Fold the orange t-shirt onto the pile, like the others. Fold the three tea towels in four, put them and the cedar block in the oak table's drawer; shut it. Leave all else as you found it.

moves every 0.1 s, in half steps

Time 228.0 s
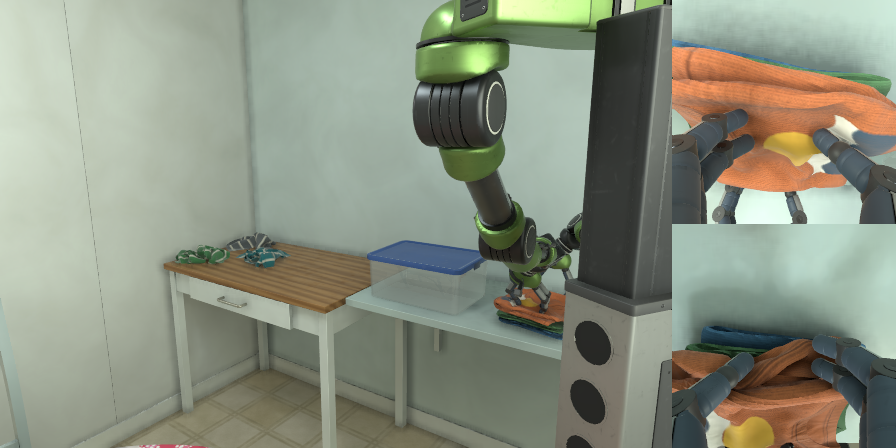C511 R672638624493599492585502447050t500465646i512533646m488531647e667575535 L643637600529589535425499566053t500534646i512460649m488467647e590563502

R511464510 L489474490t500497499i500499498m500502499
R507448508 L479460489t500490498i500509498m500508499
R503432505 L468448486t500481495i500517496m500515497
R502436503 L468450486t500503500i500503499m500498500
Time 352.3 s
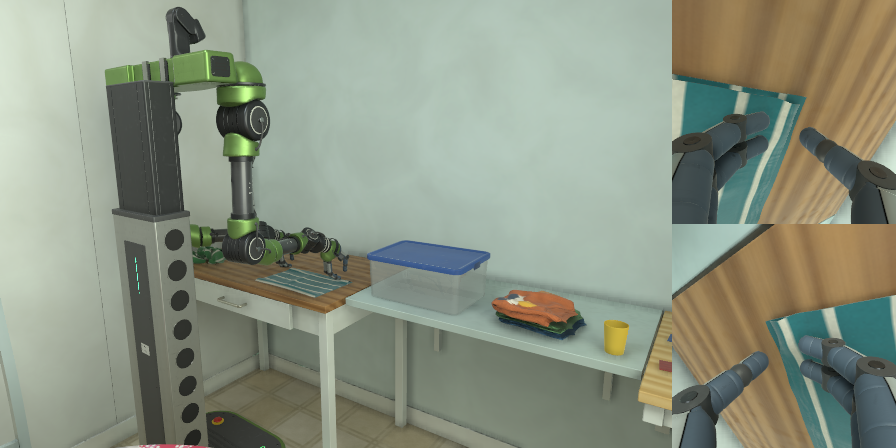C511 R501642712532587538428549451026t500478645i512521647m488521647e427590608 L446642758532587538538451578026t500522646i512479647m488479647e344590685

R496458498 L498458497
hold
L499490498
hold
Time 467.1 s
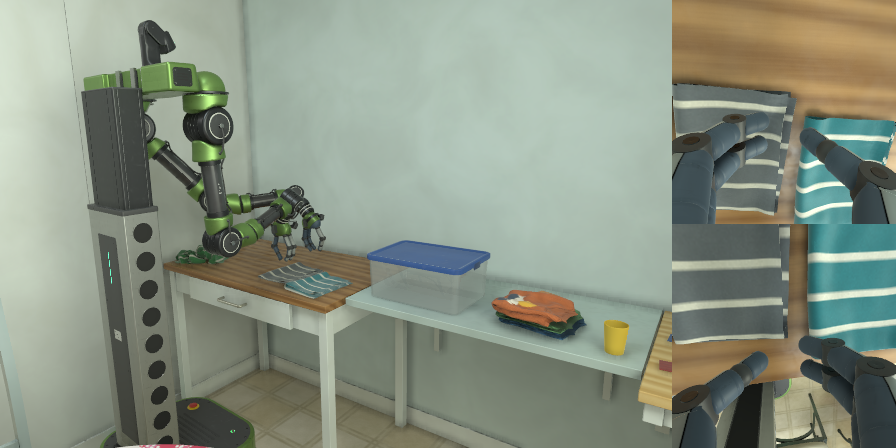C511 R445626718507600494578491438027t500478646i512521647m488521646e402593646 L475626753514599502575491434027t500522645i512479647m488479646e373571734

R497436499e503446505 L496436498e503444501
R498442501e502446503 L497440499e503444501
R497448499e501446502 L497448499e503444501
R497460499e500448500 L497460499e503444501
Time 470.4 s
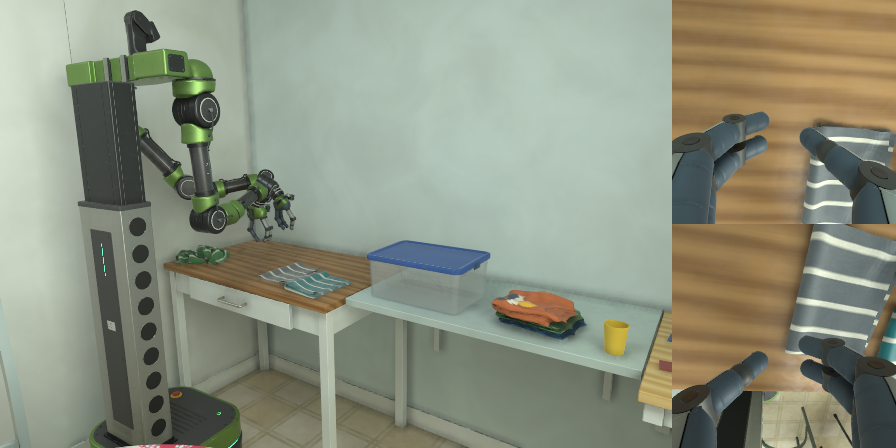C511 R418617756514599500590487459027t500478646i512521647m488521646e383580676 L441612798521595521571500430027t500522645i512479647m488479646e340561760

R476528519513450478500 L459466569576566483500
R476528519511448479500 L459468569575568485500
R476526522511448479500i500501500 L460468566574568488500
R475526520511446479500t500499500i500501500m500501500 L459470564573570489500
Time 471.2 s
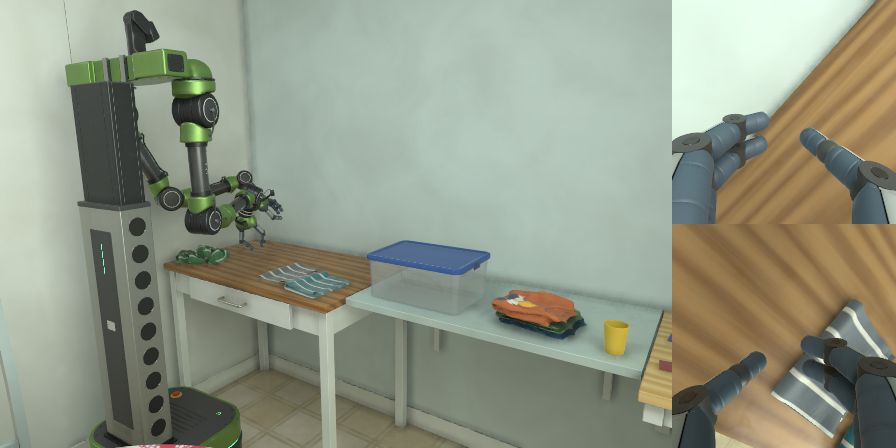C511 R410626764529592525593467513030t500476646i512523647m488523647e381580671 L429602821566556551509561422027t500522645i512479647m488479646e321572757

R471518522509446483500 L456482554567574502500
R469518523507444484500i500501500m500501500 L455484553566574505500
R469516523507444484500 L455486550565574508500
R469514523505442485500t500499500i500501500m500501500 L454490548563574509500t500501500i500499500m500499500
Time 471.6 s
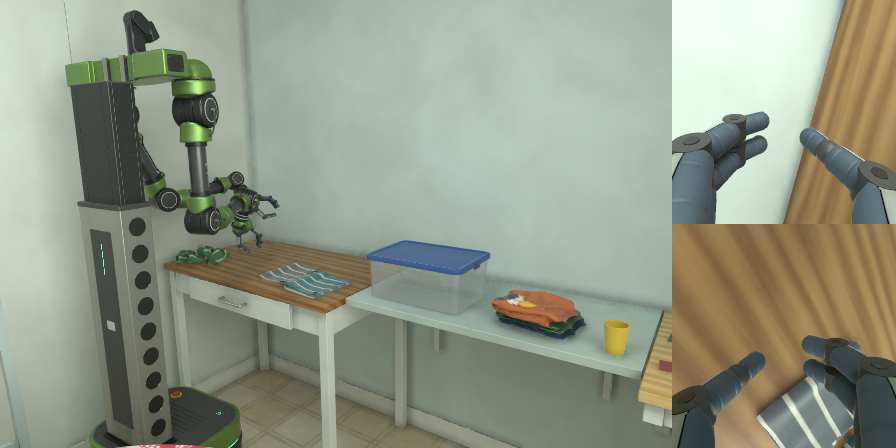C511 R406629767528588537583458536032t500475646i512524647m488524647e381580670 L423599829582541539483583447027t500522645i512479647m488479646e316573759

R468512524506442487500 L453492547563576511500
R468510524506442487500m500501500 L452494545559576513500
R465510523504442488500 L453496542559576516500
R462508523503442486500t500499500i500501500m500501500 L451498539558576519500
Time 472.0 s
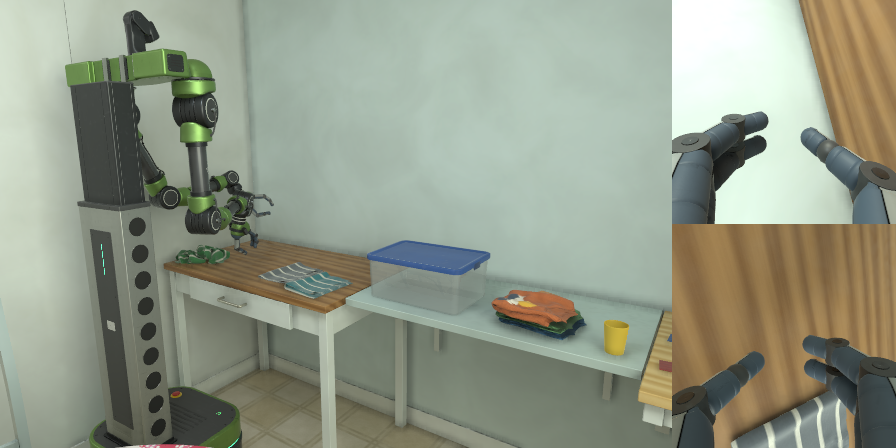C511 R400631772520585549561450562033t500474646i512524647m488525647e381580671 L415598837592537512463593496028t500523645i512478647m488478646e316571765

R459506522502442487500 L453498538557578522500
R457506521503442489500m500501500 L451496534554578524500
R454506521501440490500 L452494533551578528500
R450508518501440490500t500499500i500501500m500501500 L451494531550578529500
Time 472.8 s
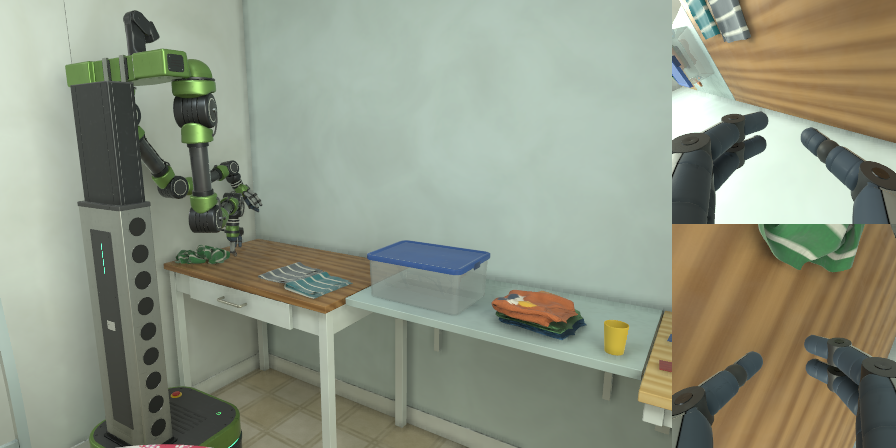C511 R384634780494583555502445583036t500473646i512526647m488526647e382580677 L399598847564569467474560576028t500523645i512478647m488478646e321562781

R439502518496440493500 L452494517540578539500
R436504517495440491500i500501500m500501500 L452494513538578540500
R434502518495440491500 L451496508535578542500
R431502518495440491500t500499500i500501500m500501500 L450496506533576543500
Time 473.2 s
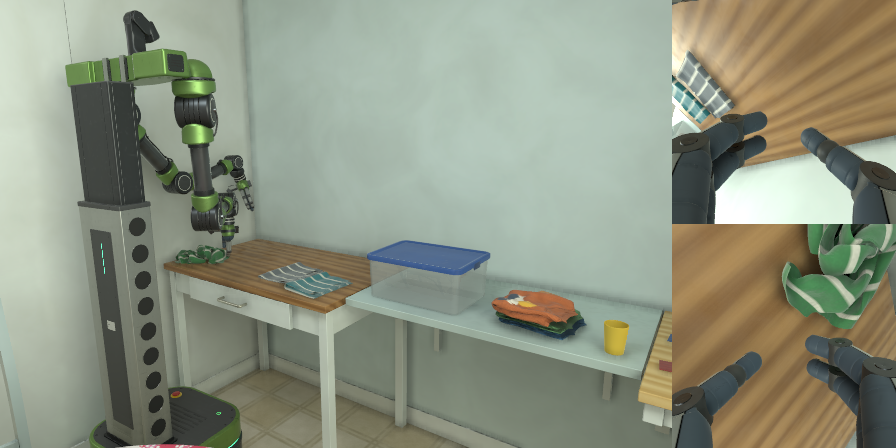C511 R373635783480585548471448580038t500472646i512527647m488527647e381579683 L391598850531588463502538592029t500523645i512477647m488478646e325558784

R430500519493440492500 L448496503529576545500
R431500518493442492500 L452496501527572545500
R450498514494458494500 L465496500518552534500
L481498500510530520500
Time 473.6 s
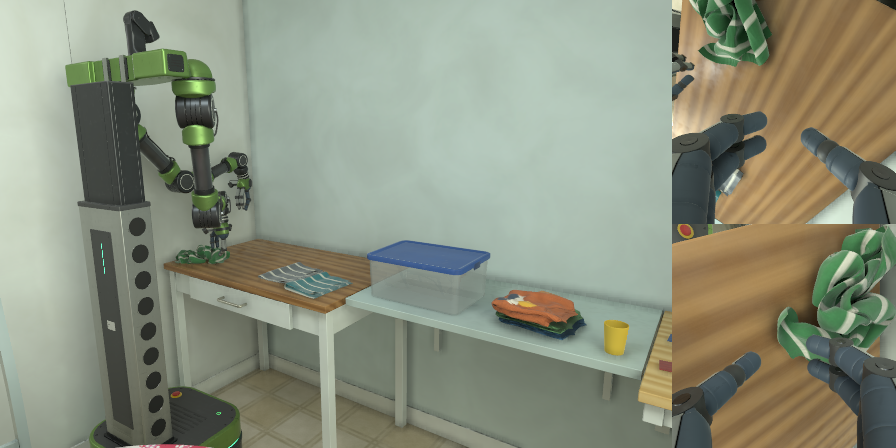C511 R362635786470588537444453568039t500471646i512527647m488528647e379578691 L382598851495596472531528591029t500523645i512477647m488478646e328557783

hold
hold
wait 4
R501498497 L500498496
hold
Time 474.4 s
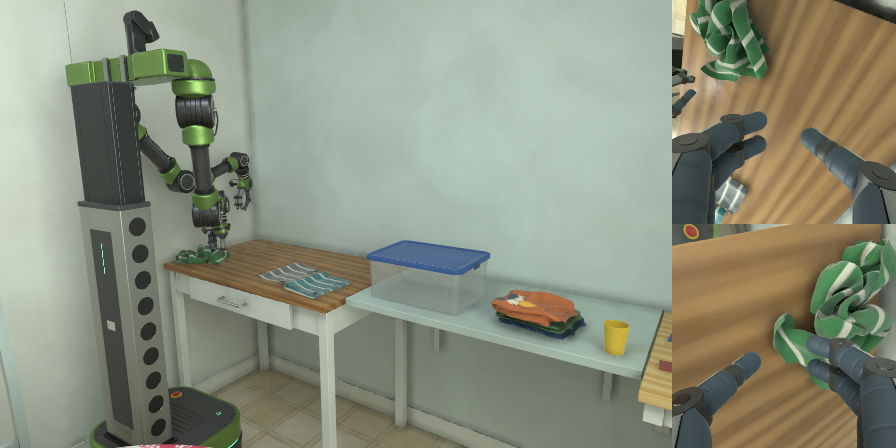C511 R361635786469588535442453567040t500471646i512528647m488528647e379578692 L381598851490596474535528590029t500523645i512477647m488478646e328557783

hold
R501500497
L501498497
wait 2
R491508501492506495500t500502500i500499500m500498500
R481518504487512489500t500504500i500496500m500496500
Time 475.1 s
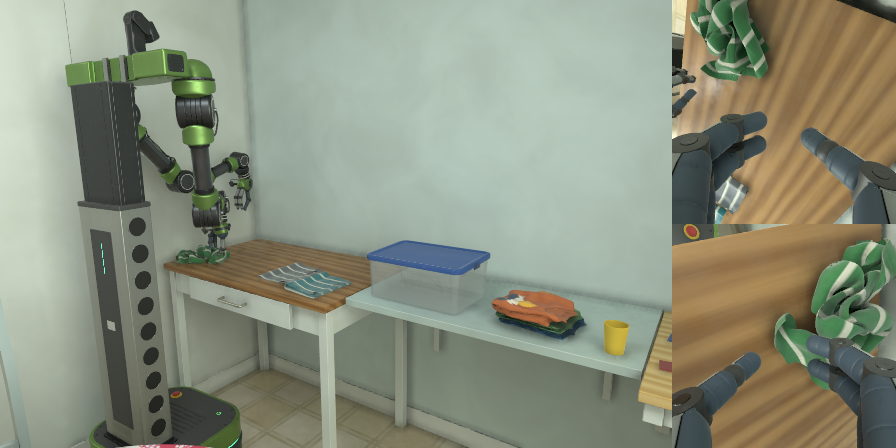C511 R361635786470589535442454567039t500471646i512527647m488528647e379578693 L381598851490596474535528590029t500523645i512477647m488478646e328557783

R475526505480518486500t500508498i500494499m500495499
R475532505479520485500t500504500i500496500m500497500
R480532505479520485500t500505499i500495499m500496499
R485532506479520485500t500511497i500491498m500491498
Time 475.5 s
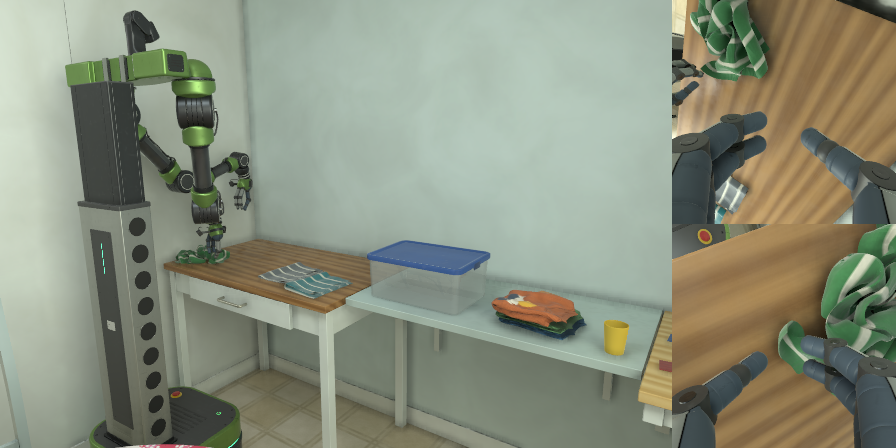C511 R357640787481594527447467578028t500477645i512522647m488523646e375575701 L381598851490596474535528590029t500523645i512477647m488478646e328557783

R490532506477518486500t500503499i500497499m500498499
R492534507477518486500t500498501i500501501m500502501
R494534506476516487500m500503501
R496530505478514487500m500501501
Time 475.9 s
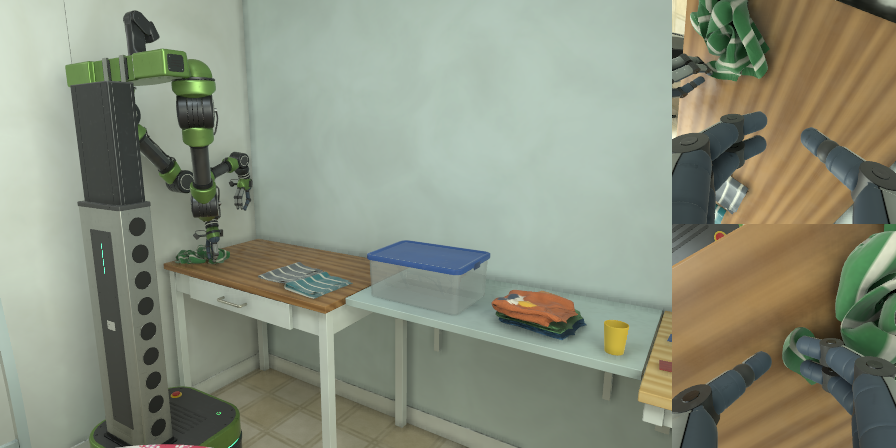C511 R356646788491598516453482586024t500479645i512520647m488521646e372571712 L381598851490596474535528590029t500523645i512477647m488478646e328557783

R498524504482510490500i500501500
R497520502486508492500
R498516501490506494500
R498512501491504496500
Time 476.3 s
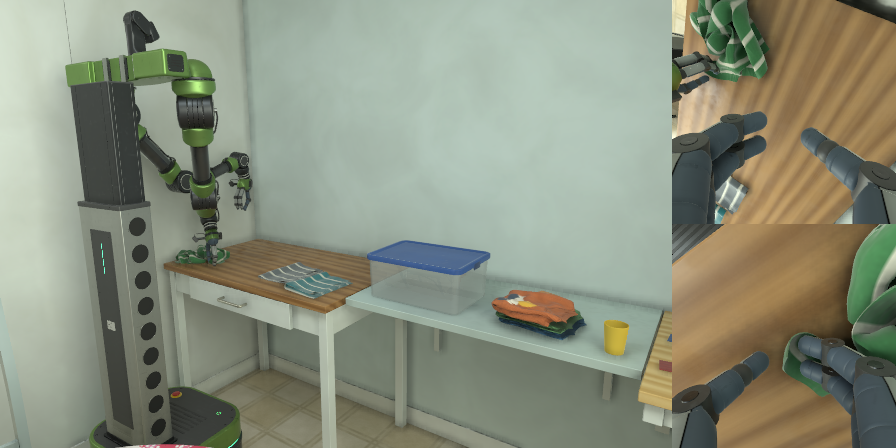C511 R356650789497600507457492590025t500478645i512521647m488521646e369565721 L381598851490596474535528590029t500523645i512477647m488478646e328557783

R500510500
R499508498
R501506497
R501506497500500500500
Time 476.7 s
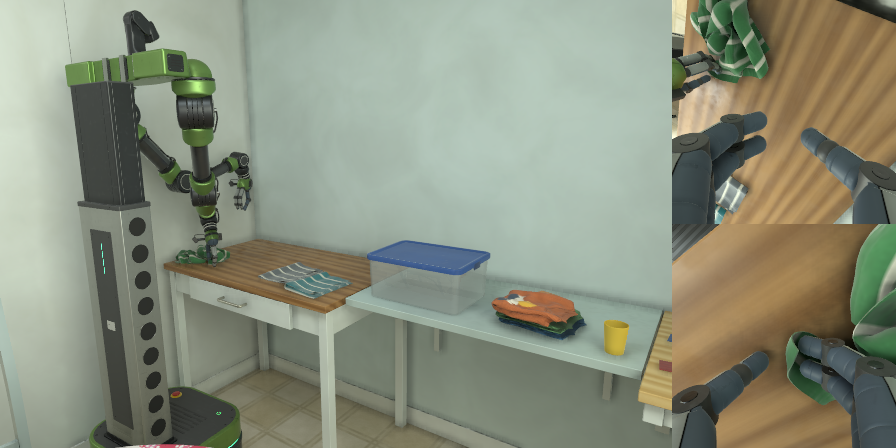C511 R356651789498600504458496591026t500478645i512521647m488521646e368563725 L381598851490596474535528590029t500523645i512477647m488478646e328557783

hold
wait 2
Rt500499501
Rt500501500i500499500m500499500
R499504498t500508497i500493498m500493498
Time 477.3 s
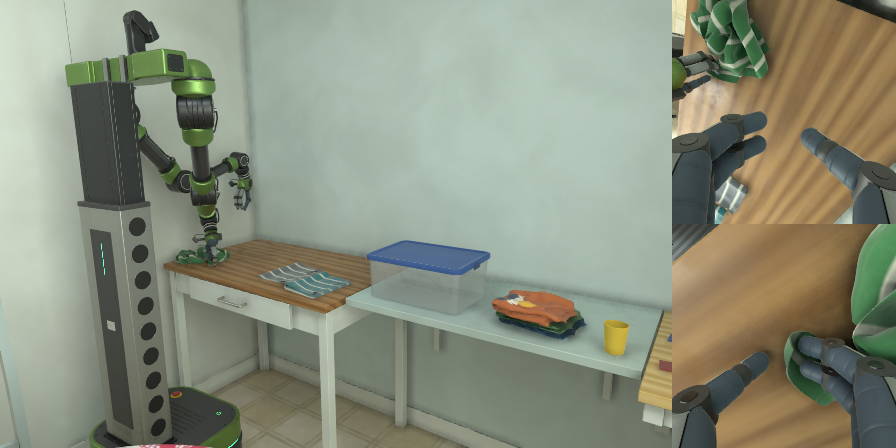C511 R356651789498600503458496591025t500478645i512521647m488521646e368562725 L381598851490596474535528590029t500523645i512477647m488478646e328557783

R500504500503500501500t500515494i500487496m500488496
R498504501t500522490i500482493m500483493
R498502501503500501500t500515494i500487496m500488496
R498498501504500502500t500514494i500487495m500488496
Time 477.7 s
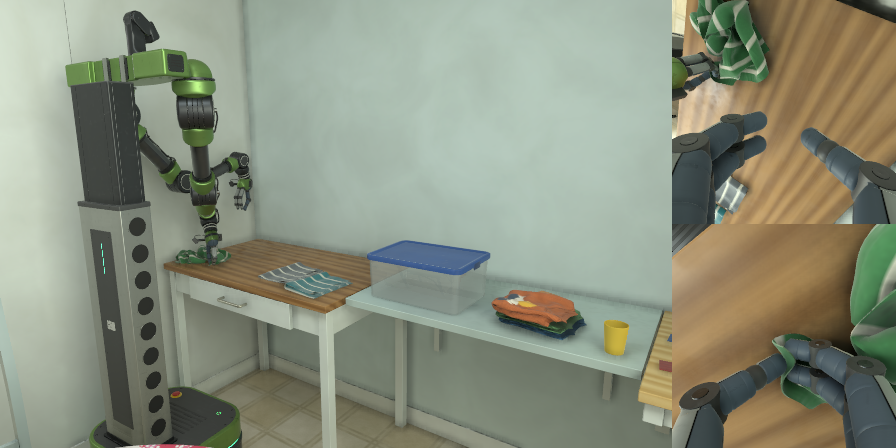C511 R356652790498600504458495591000t500495638i512509643m488508642e368562725 L381598851490596474535528590029t500523645i512477647m488478646e328557783

Rm500490497
R500500500504500502500i500488495m500489496
R498500501t500511495i500487495m500489496
R499500503503500501500
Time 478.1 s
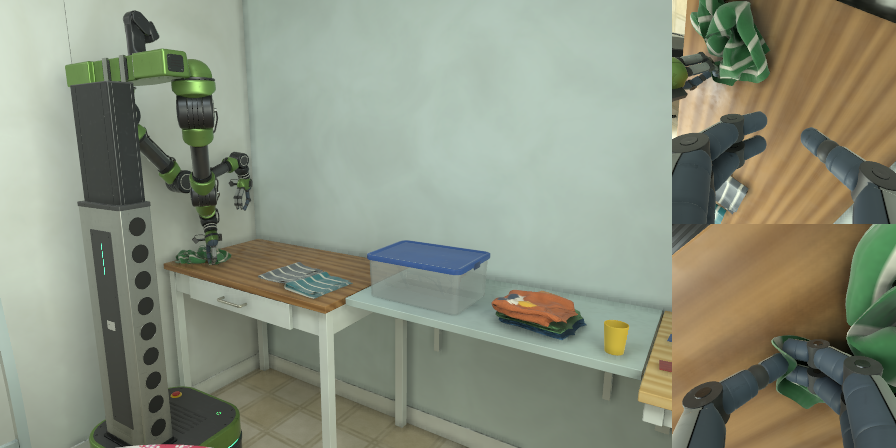C511 R355652790497600506458493590000t500495639i512507643m488507643e368563725 L381598851490596474535528590029t500523645i512477647m488478646e328557783

R499498503t500512495m500489495
R498498501i500487495
R498496501t500513494m500488495
Ri500486494
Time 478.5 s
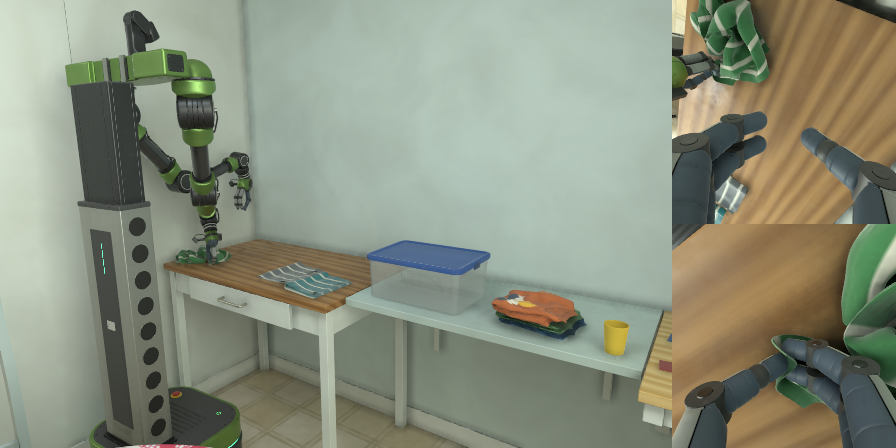C511 R355652791497600507458493590000t500496640i512507644m488507643e368563725 L381598851490596474535528590029t500523645i512477647m488478646e328557783

Rt500513493m500487494
Rt500514493m500487494
Ri500486493
hold
Ri500485493
Rm500486493
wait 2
R508494493508496505500t500514492
R512486488516492507500
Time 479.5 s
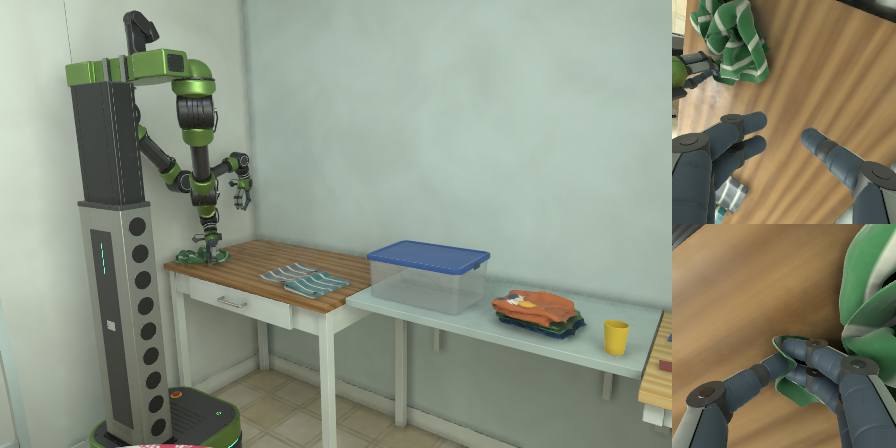C511 R355651791496600507458492590000t500496640i512507644m488506644e368563724 L381598851490596474535528590029t500523645i512477647m488478646e328557783

R520482483521488511500
R525478480522488510500
R533476480517482509500 L500498496502500499500
R538476482510478506500 L501498497
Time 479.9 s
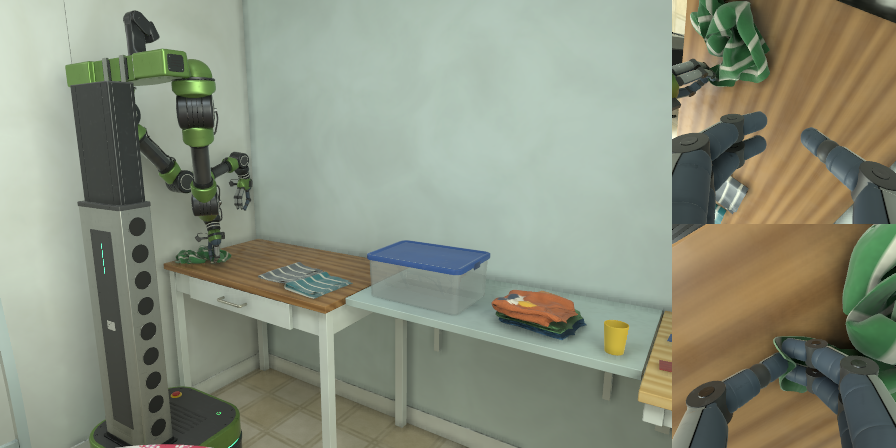C511 R359648789490598518452479585000t500496640i512507644m488506644e373571711 L381598851490596474535528590029t500523645i512477647m488478646e328557783

R547474486505474504500 L501500497502498499500
R557476487504472502500 L502500499
R566474489504472502500
R573474486503472501500 L503500498
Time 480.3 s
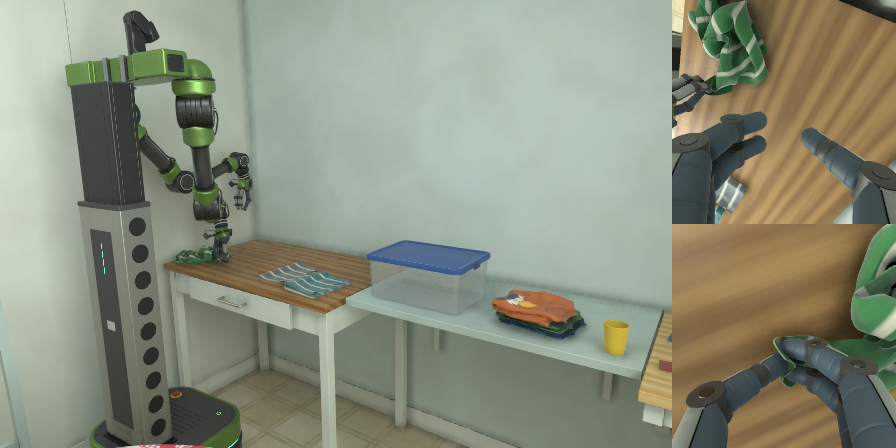C511 R367644787485597519440476576000t500496640i512507644m488506644e377574705 L381598851491596474534527590029t500523645i512477647m488478646e328557782

R577474489501472502500 L505500497
R582476488501472502500 L505500497502498499500
R584478492503472501500 L505502497
R585480494503472501500
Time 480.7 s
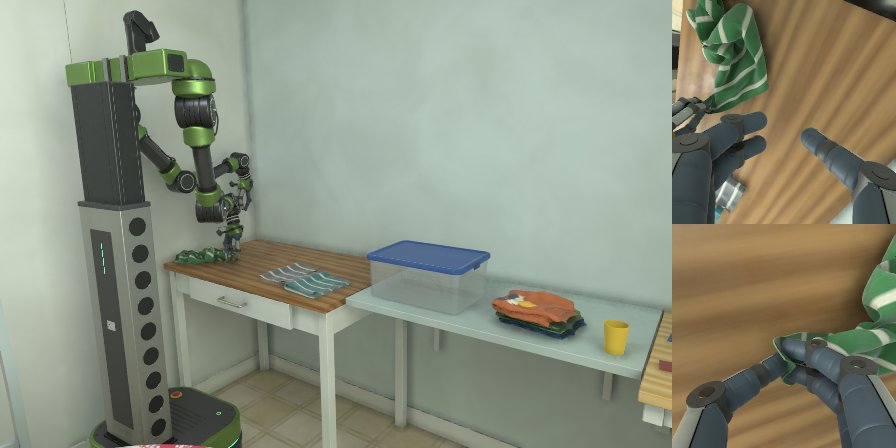C511 R380640786480597517429474566000t500496640i512507644m488506644e380575701 L382598851491596475533527590029t500523645i512477647m488478646e328557782

R583482495503472501500 L503502498
R581484496503472501500 L503502498
R577488496502472499500 L505502497503500501500
R574490495501472497500 L505502497504498500500
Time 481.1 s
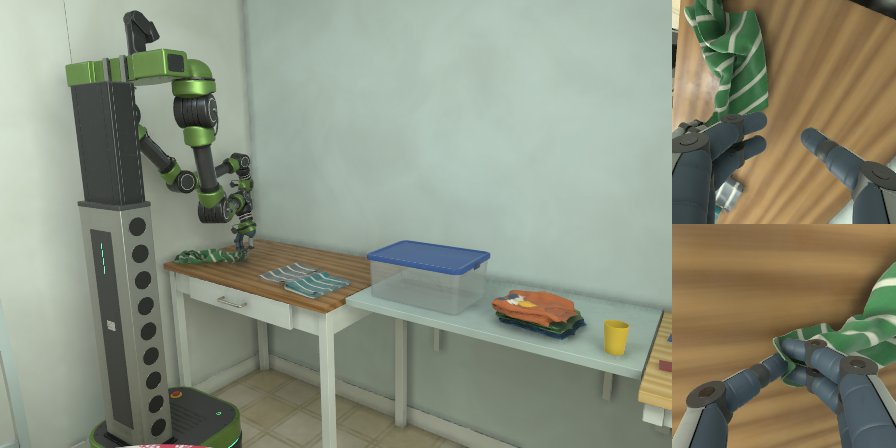C511 R394638785477596515420473553000t500496640i512507644m488506644e384576700 L383599851491596475533526591029t500523645i512477647m488478646e329557782

R572492496500474496500 L505502497
R572492496499474494500 L506502499
R572492499499474494500 L506502499502498499500
R572492499499474494500 L506504499
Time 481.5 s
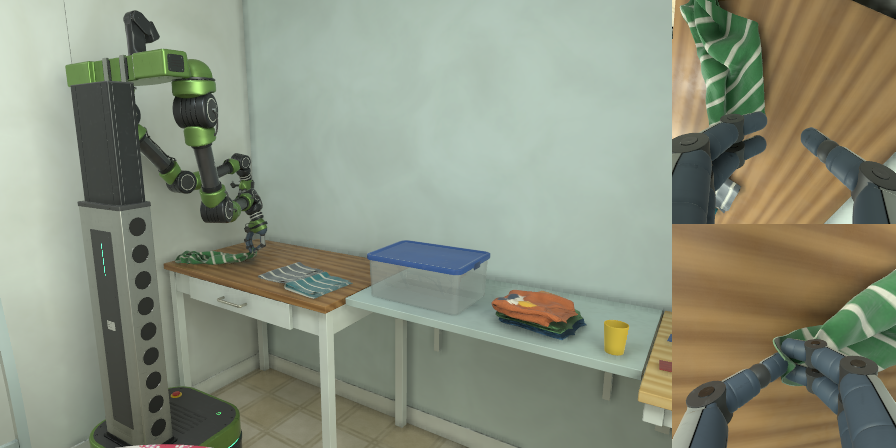C511 R406637785477597511412475540000t500496640i512507644m488506644e386575701 L384600851492597477532525591029t500523645i512477647m488478646e329557782

R573492501499474494500 L508504498503498498500
R573494501499474494500 L508506498
R573494501499474494500 L508506498503498498500
R573494501499474494500 L508506498
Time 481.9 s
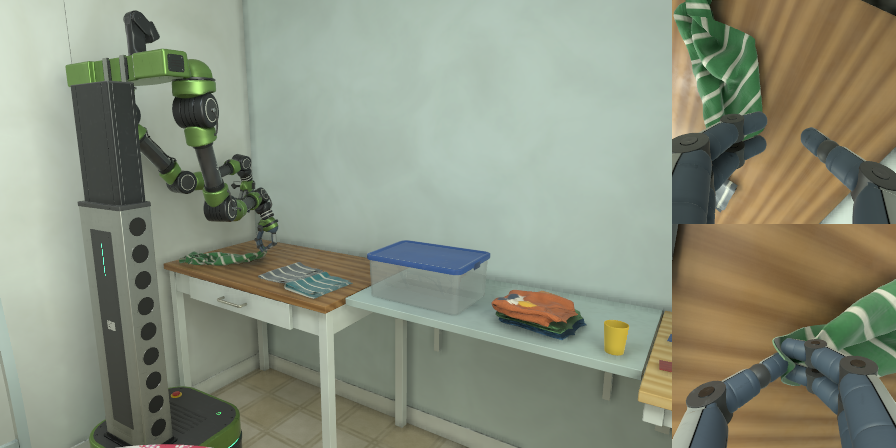C511 R418636785479598506406478527000t500496640i512506644m488506644e390575702 L385601851493597478532523592029t500523645i512477647m488478646e329557781

R574494502499474494500 L509506499503498501500
R572496504499474494500 L511506498503498501500
R573496505499474494500 L511506498
R569496506499476494500 L511504498503498498500
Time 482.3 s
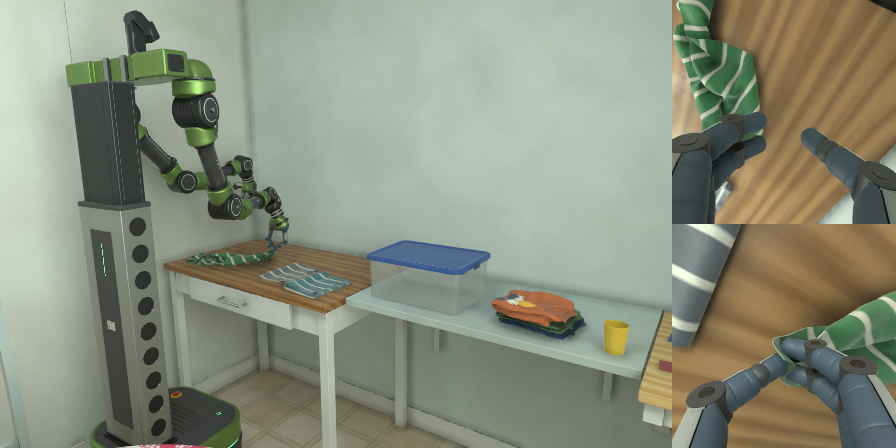C511 R430635786481598502403481512000t500496640i512506644m488506644e393573705 L387602851493598479531522593029t500523645i512477647m488478646e330557781

R550498502500482496500
L503500498
hold
hold
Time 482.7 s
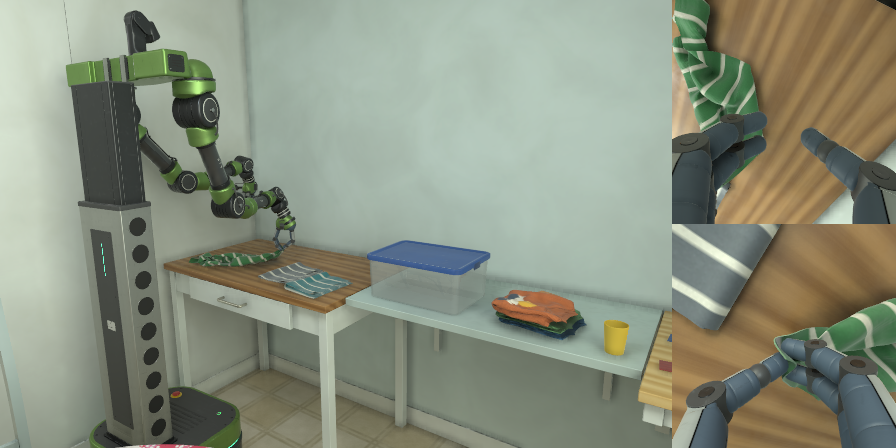C511 R436635786483598500402483505000t500496640i512506644m488506644e395572707 L388603851494598480530521593029t500523645i512477647m488478646e330557781

hold
hold
R495476503504500491500 L500496500500500496500t500501500m500499500
R491454508509498483500 L503492501500500493500
R486434511513496476500 L503488501502500487500
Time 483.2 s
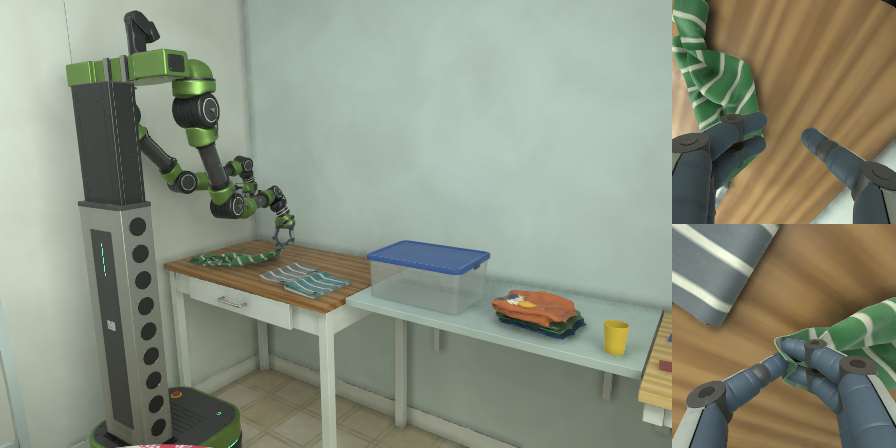C511 R436632787486599502401486504000t500496640i512506644m488506644e394573705 L389602851495598480531520593030t500524645i512477647m488477646e330557781

R486428511514494473500 L503484501502500487500t500501500i500499500m500499500
R488426512513494471500 L502482499502500487500
R489422513513496471500 L503482498502500487500
R492420514513496471500 L503482498502498487500
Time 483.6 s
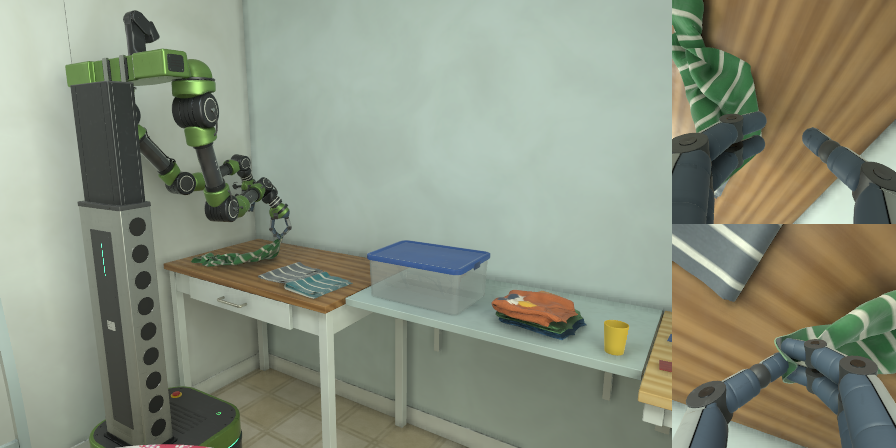C511 R434621789502599510400502501000t500496640i512506644m488506644e390575701 L389600852502598481532517593031t500525645i512476647m488476646e328558780

R492416514512496474500 L505482497501498486500
R494414513513494476500 L504478495500498484500
R494408513515494479500 L503476493500500481500t500501500i500499500m500499500
R495402515516494481500 L504472491499500479500
